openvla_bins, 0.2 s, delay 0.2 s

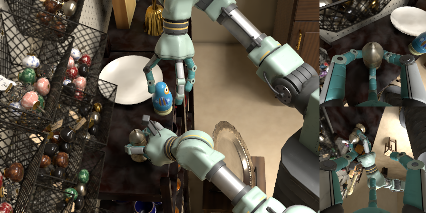R 33 -39 1251, -3 92 38, 96 14 -25, 91, tips 0 -54 147, 46 27 147, -46 27 147. L -51 103 1347, -56 1 83, 29 -93 20, 44, tips 0 29 146, 26 -15 146, -27 -16 146. Camera 1176, -7 -62 -79

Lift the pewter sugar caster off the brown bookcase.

128 128 128 128 128 128 163 128 128 128 128 128 128 128 128 128 140 116 110 130 141 146 53 128 128 128 128 128 128 128 128 128
